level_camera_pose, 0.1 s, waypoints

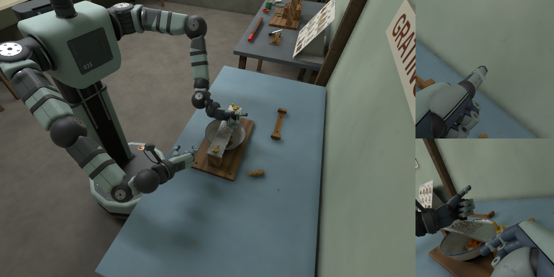R -69 627 508, 1 36 93, 100 1 -1, 25, tips 13 13 104, 13 66 105, 5 37 62, -9 34 55. L 112 609 581, 23 9 -97, -96 -13 -24, 0, tips 55 -80 67, 20 -35 49, 4 -33 45, -10 -31 40. Base. Camera 751, 1 75 66, 100 -1 0
R483657377501536593600501499025t500500500i500500500m500500500r500500500 L528652395523509403404487476000t500500500i500500500m500500500r500500500 B500500500

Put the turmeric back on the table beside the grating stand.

R483657377501535594600500499025t499501500m500500499 L528653395523510403404487476000t500499500i500499500m500497500r499498500
